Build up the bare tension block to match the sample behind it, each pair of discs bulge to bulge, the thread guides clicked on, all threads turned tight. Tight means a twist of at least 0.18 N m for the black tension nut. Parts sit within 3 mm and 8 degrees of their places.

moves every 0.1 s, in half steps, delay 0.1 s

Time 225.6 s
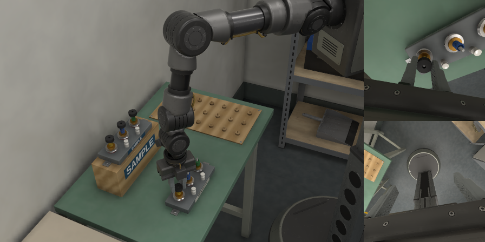C540 R642665627500600500593500537110e696585660 L486768485500600501596500529027e500638501

L504498498497574499500
L504498500499532498500
hold
hold
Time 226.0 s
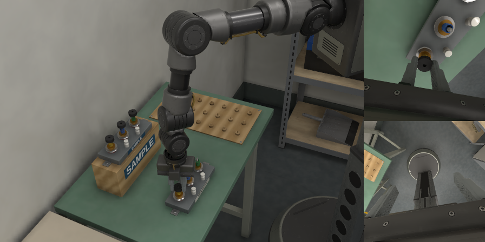C540 R642665627500600500593500537110e696585660 L486768485500600500599500486026e499638502

L505498502500528500500
L505498502500552500500
L504498500500544500490
hold
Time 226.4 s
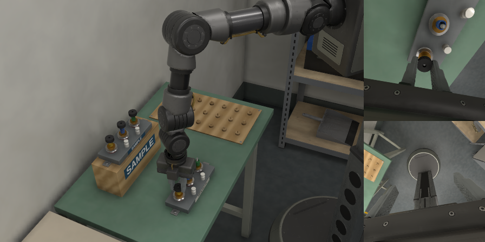C540 R642665627500600500593500537110e696585660 L486768485500600500594500465025e499638503

hold
hold
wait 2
L504498500500520500500
L504498500500536500500
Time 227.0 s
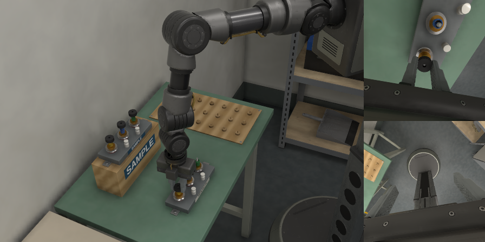C540 R642665627500600500593500537110e696585660 L486768485500600500592500462025e499638503

L504498500500532500500
hold
hold
hold
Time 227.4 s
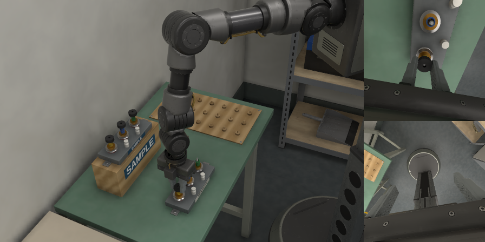C540 R642665627500600500593500537110e696585660 L486768485500600500585501447025e499638503

L504498500499502498510
hold
hold
hold
L501490497
